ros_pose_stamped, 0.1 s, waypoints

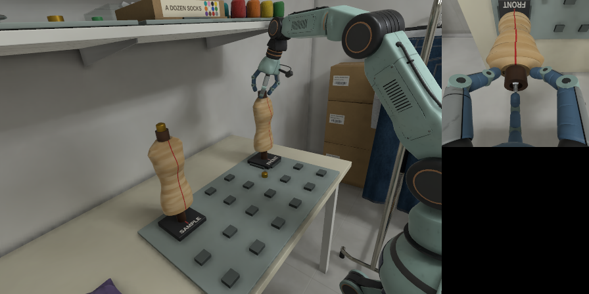R 601 -118 354, 35 6 -93, 35 92 19, 54, tips 0 -35 146, 30 18 146, -30 17 146. Base. Camera -63 650 569, 72 -55 -41, -64 -76 -10
pose: {position: {x: 0.6014, y: -0.1183, z: 0.3536}, orientation: {x: 0.193, y: 0.964, z: 0.064, w: 0.170}}
gripper: {position: 0.0537}
thumb: {thumb_x: 0.0000, thumb_y: -0.0351, thumb_z: 0.1458}
index: {index_x: 0.0301, index_y: 0.0178, index_z: 0.1464}
middle: {middle_x: -0.0300, middle_y: 0.0171, middle_z: 0.1461}
base: {forward: 0.0000, left: 0.0000, turn_left: 0.000}

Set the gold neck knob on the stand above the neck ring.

pose: {position: {x: 0.5986, y: -0.1185, z: 0.3576}, orientation: {x: 0.191, y: 0.963, z: 0.062, w: 0.178}}
gripper: {position: 0.0550}
thumb: {thumb_x: 0.0000, thumb_y: -0.0361, thumb_z: 0.1469}
index: {index_x: 0.0306, index_y: 0.0184, index_z: 0.1464}
middle: {middle_x: -0.0310, middle_y: 0.0174, middle_z: 0.1460}
base: {forward: 0.0002, left: -0.0004, turn_left: 0.000}
